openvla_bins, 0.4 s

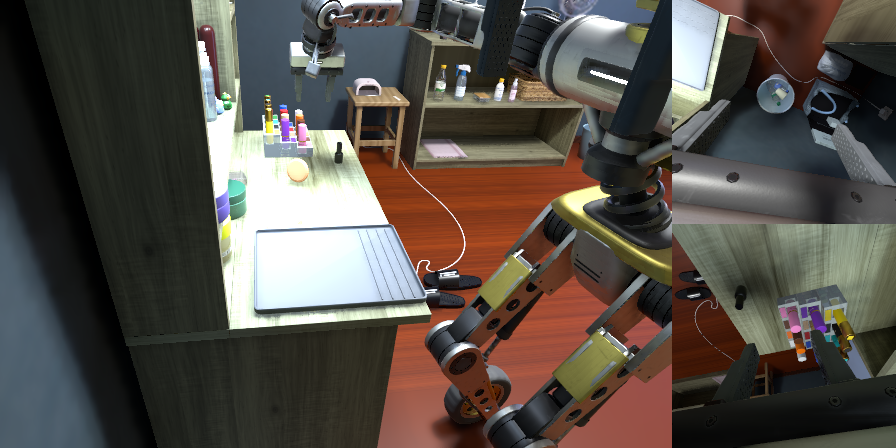R -52 -295 1003, -12 54 83, -98 4 -17, 56. L 135 -89 271, -5 85 53, 33 52 -79, 110. Base. Camera 469, 5 -85 -53

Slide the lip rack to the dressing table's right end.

129 127 127 128 128 128 131 128 128 128 128 128 128 255 128 128 128
